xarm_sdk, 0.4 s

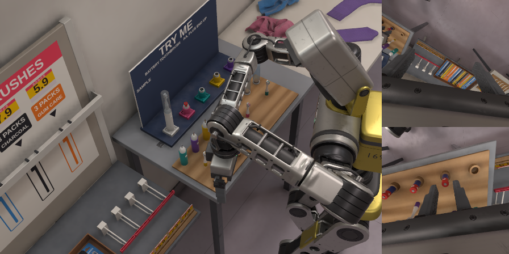R 383 3 81, 0 0 -100, 37 93 0, 29. L 292 341 476, 0 0 -100, 0 100 0, 110. Base. Camera 114 1000 1514, 23 -59 -77, -96 -27 -8
right.set_servo_cartesian([382.6, 2.6, 81.5, 179.9, 0.1, 158.4])
right.set_gripper_position(225)
left.set_servo_cartesian([292.2, 340.6, 476.1, -179.9, 0.0, -180.0])
left.set_gripper_position(850)
base.move(0.0, 0.0, 0.0)

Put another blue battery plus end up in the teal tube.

right.set_servo_cartesian([382.1, 2.5, 61.8, 179.9, 0.1, 158.5])
left.set_servo_cartesian([292.2, 340.5, 476.1, -179.9, 0.0, -180.0])
